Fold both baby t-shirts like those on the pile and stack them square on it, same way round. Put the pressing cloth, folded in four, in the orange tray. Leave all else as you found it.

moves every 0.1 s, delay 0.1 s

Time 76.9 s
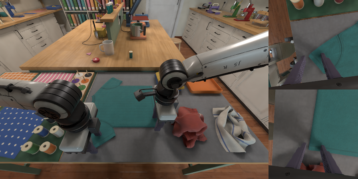C545 R524607305500600500499500600047e591508294 L463607285500600500499500600050e388534287 E500546

hold
hold
R500501500 L500501500
hold
R500502500 L500502500
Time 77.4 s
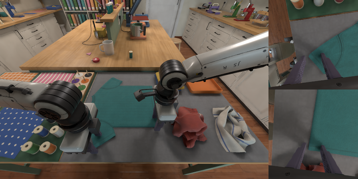C545 R524607305500600500499500600047e591508294 L463607285500600500499500600050e388534287 E500546

L500502500
R500501500 L500502500
R500501500 L500502500
L500502500
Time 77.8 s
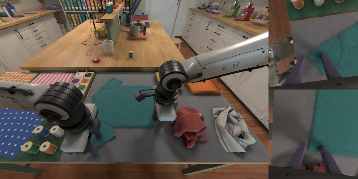C545 R524608305500600500499500600047e591509294 L463608285500600500499500600050e388535287 E500546

R500501500 L500502500
R500502500 L500502500
L500502500
L500502500
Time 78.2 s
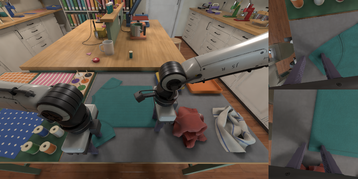C545 R524609305500600500499500600047e591509294 L463609285500600500499500600050e388536287 E500546

R500501500
hold
L500501500
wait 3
R500501500 L500502500
R500503500
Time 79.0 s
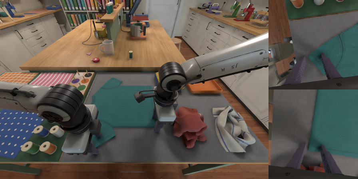C545 R524609305500600500499500600047e591509295 L463609285500600500499500600050e388536287 E500546

R500503500 L500502500500500500500
R500502500
R500503500
hold
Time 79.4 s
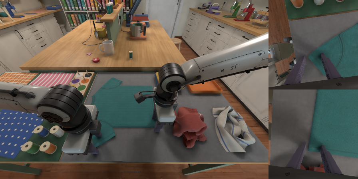C545 R524609305500600501499499600047e591509295 L463609285500600501499499600050e388536287 E500546

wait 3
R500502500 L500503500
L500502500
R500502500499500500496 L500502500499500500496
R500502501 L500502502
R500503502499499501492 L500502503500500499491
R500503502 L500502503
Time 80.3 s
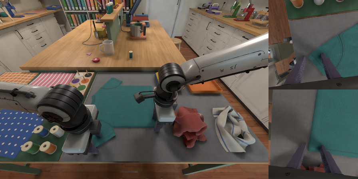C545 R524609306500600501499499600039e591510295 L463609285500600500499500600049e388536287 E500546

R500503502499500500494 L500502503499500500487
R500503503 L500502502
R500502501499500500497 L500502502499500500494
R500503502 L500502503
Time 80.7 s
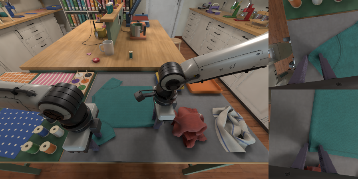C545 R524609307500600500499500600030e591510295 L463609287500600501499499600031e388536287 E500546

R500503502500500500495 L500502502500500500496
R500503503 L500502503
R500503502499500500497 L500502503499500500496
R500503503
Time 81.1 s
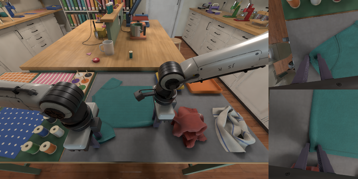C545 R524609308500600501499499600022e591510295 L463609288500600501499499600022e388536287 E500546

R500503502499500500495 L500502503500500500496
R500503503 L500502504500500500500
R500503502500500500496 L500502503499500500495
R500503503 L500503504
